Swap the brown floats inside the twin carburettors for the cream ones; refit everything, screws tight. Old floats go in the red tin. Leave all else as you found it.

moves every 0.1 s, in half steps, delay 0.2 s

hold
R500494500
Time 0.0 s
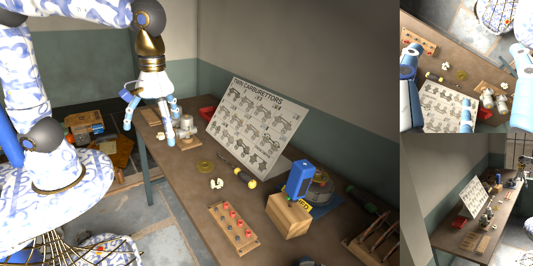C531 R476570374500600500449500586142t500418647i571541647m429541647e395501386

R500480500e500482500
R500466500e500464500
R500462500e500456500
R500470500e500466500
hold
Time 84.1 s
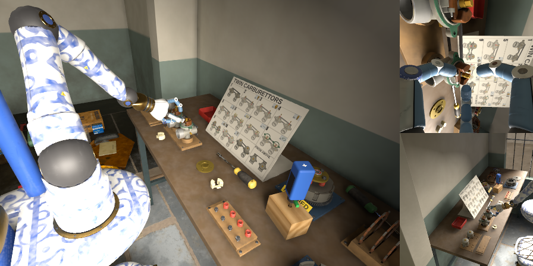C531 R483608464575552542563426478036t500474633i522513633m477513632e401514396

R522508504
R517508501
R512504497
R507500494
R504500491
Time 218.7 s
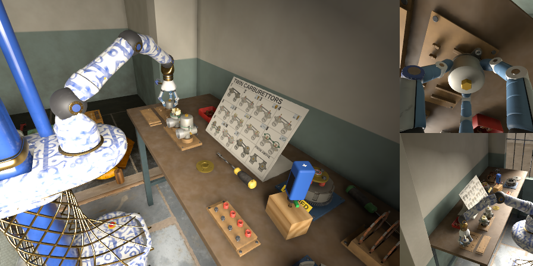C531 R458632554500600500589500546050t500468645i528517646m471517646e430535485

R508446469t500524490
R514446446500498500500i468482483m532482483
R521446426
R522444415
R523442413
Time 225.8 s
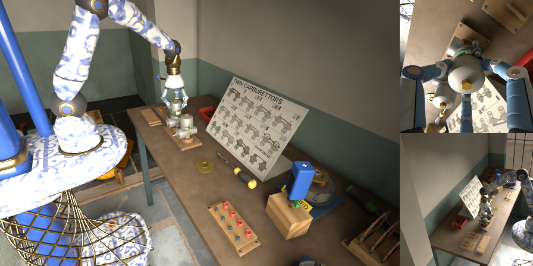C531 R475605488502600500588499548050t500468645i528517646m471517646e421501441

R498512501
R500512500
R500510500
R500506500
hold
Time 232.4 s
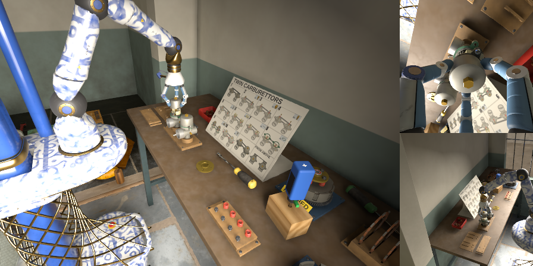C531 R475602488500600500588500547050t500468646i530517646m471516646e421500440

R499500498501520498500
R498500499501532498500
R498500501504544499500
R500500500506552498500
R499500498506556498500
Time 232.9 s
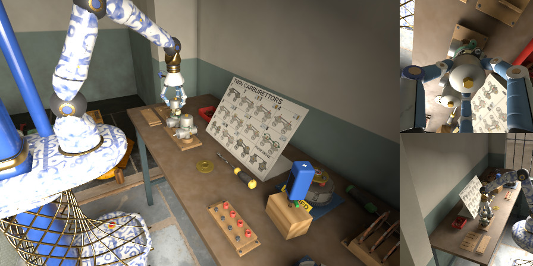C531 R474602488501600502597499526050t500468646i530517646m471516646e419500441

R499498498506558498500
R500498500506558498500
R498500501504556499500
R498500501504558499500
R500500500502558499500
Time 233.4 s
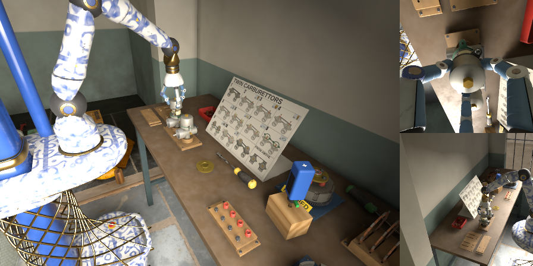C531 R474602488504600505596497472050t500468646i530517646m471516646e416499441

R500500500500558500500
R500500500500558500500i469486485m529486486
R500500500500556500500
R500498500500550500500
R501498502499542498500
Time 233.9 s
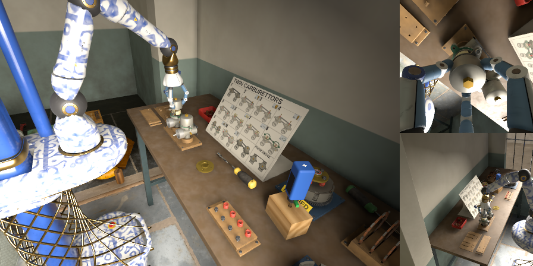C531 R474603488506600503567498426050t500468646i530517646m471517646e414498443

R498500501499528498500
R498500501500516500500m530485486
R500500500500508500500
hold
hold
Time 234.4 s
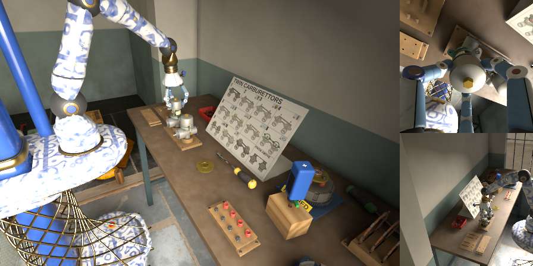C531 R474603488508600501547497412050t500468646i529517646m471517646e414499444

hold
R500508500501500502500
R499518502502500501500
R501526502m531486486
R500528500
R500524500
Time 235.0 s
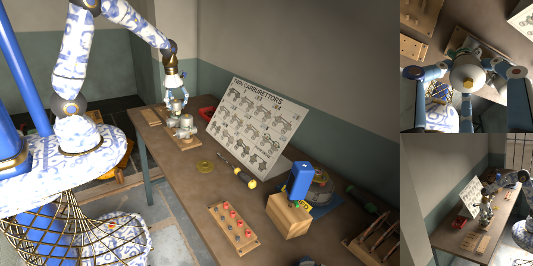C531 R474606488507600502547498412050t500468646i529517646m471517646e415499445

R500518500
R500514500
R500510500
R500506500
hold
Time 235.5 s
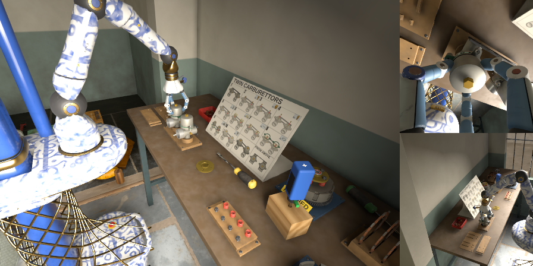C531 R474611488507600502547498412050t500469646i529517646m471517646e418501447

hold
R500500500501500502500t500516495i476489490m524489491
Rt500505499i491496498m509496498
Rt500499500i501500500m499500500
Rt500499500i501501500m499501500
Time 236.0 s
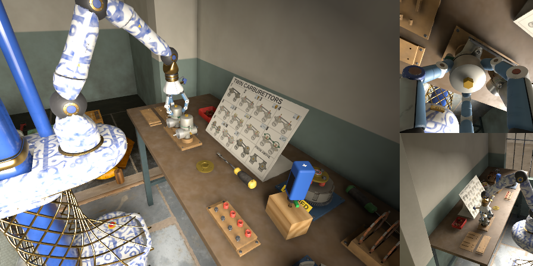C531 R474612488506600502547499412053t500467646i531518646m470518646e418501447

Rt500499500i501501500m499501500
Rt500498500i501501500m499501500
Rt500494500i504502500m496503500
Rt500488500i509505500m491505500
Rt500490500i507504500m492504500
Rm495502500
hold
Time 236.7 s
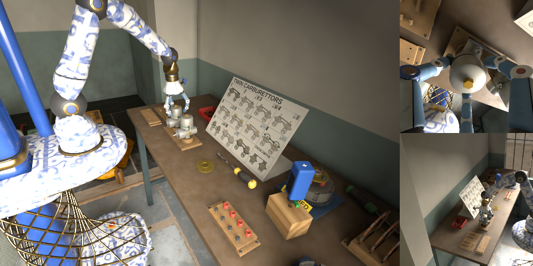C531 R474612488506600502547499412072t500456646i538522646m462522647e418501447

hold
R500496500
R500486500
R499474498
R499462498
R500456500
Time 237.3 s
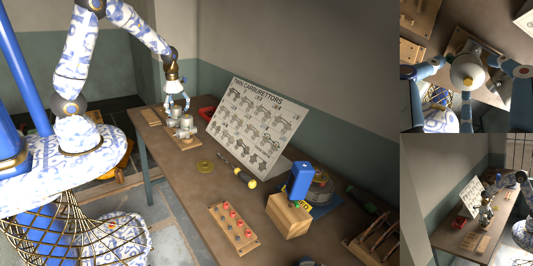C531 R474609488506600502547499412076t500454646i540523646m460523646e417500446

R500462500
R500474500
R500486500
hold
hold
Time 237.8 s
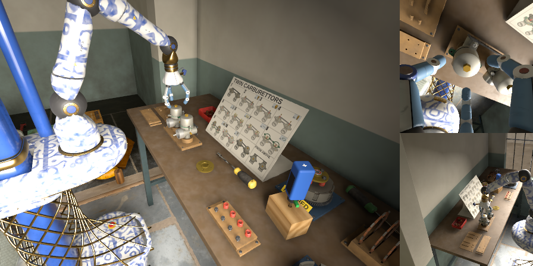C531 R474601488506600502547499412076t500454646i540523646m460523646e413498443

hold
R497498503498484501500t500505500i495497500m505497500
R491498507498468499500t500511500i490494500m510495500
R480494516498454499500t500512500i490494500m510494500
R472490525496442499500t500511500i490494500m510494500
R475492522496432501500t500511500i490494500m510494500
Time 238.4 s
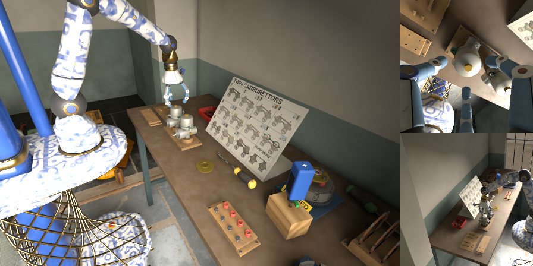C531 R473600489506600502561497421062t500462646i534519647m466519647e413498443

R485496513496426501500t500511500i490494500m510494500
R492496508496424501500t500511500i490494500m511494500
R490496509496422499500t500502500i496498499m504498499
R488498510496422499500t500513494i483490491m518490491
R488496510496422501500t500504500i497498500m503498500
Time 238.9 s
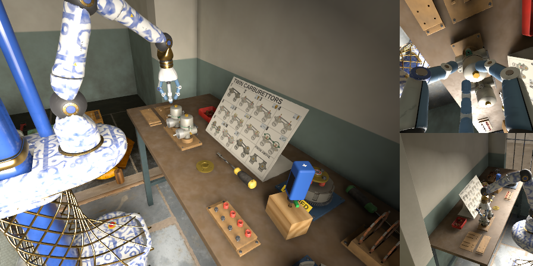C531 R468598494505600502597495476028t500479646i519511647m481511647e412498442

R488496510494422502500t500502502i499500502m501500502
R489496511496422501500t500496502i504502503m496502503e509502493
R487496512496422501500t500511495i485492492m515491492e508502492
R486496510496424501500t500501501i500500501m499500501
R485496513496424501500t500498502
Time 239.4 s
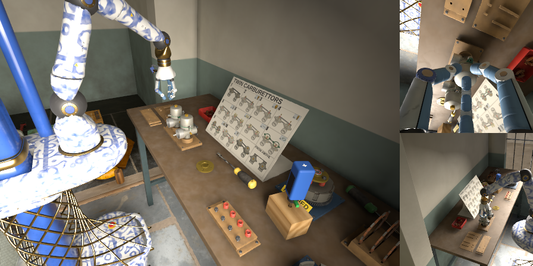C531 R464598497504600501588496548017t500482646i514508646m487508646e413498441

R485496514498422501500m492505504
R485496513498422501500
R485494513496422501500
R485494513496422501500
R485496513498422501500
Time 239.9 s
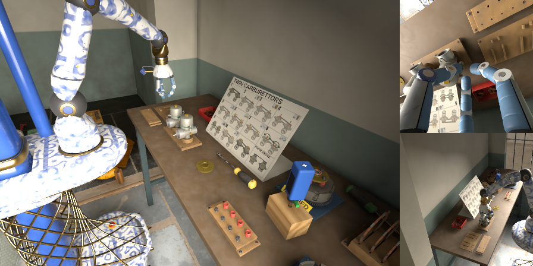C531 R460596500503600501533498595017t500483647i514508647m485508647e414498441

R485496513498422501500
R485496513498422501500
R487496512498422501500
R489496511498422501500
R489496511498424501500
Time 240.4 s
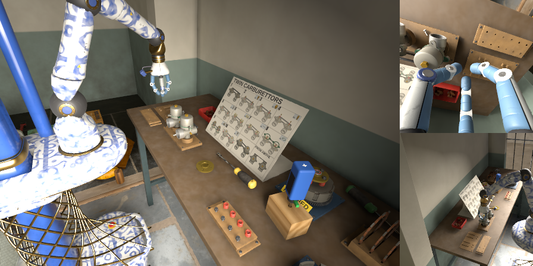C531 R456595504502600501460500592018t500483647i514508647m485508647e415498440

R488496510498424501500
R488496510498422501500
R490496509499422502500e519506495
R490498509499422502500e521506494
R490496509498424501500
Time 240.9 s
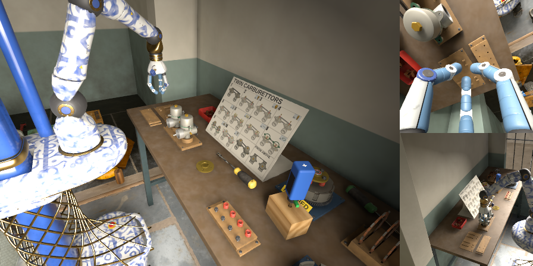C531 R453594507501600500409501541018t500483647i514508647m485508647e418499440

R478494517498430501500
R472492525500440500500
R478492519501456502500
R488496510501470502500
R497500503500484500500
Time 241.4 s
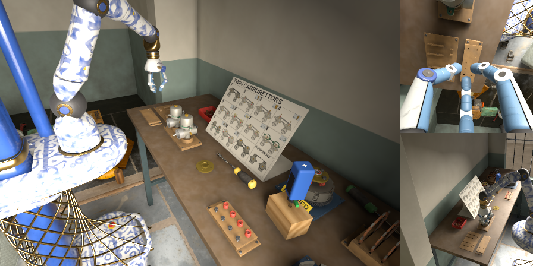C531 R447593511500600500402501478018t500483647i514508647m485508647e421500440

hold
hold
R500498500
B500496500
B499488500
